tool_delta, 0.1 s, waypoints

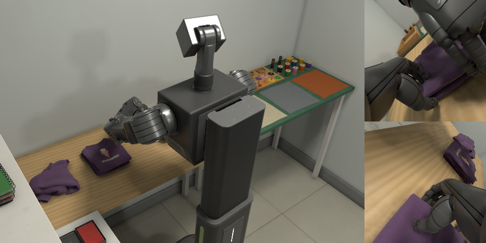R -21 1154 1456, 13 98 11, -75 17 -64, 40, tips 12 13 104, 18 66 105, 3 66 105, -11 66 102, -23 67 92. L -90 1154 1544, 14 98 11, -75 18 -64, 39, tips 13 -14 104, 18 -65 106, 3 -66 106, -10 -66 102, -23 -67 92. Base. Camera 1181, 2 59 81, 100 -3 0

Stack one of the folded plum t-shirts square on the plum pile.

R500502508500500500499t500500500i500499500m500500500r500500500l500499500 L501502508500500500501t500499500i500501500m500501500r500500500l500501500 B500500500
